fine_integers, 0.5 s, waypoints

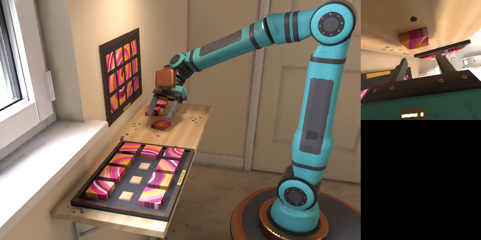R 582 -79 895, 35 72 -59, -90 44 0, 72. Camera 495 991 1372, 1 -91 -42, -100 -1 0
58214,-7902,89547,-12052,19326,6104,7188

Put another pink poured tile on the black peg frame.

57772,-9249,88338,-11987,19472,5975,7188
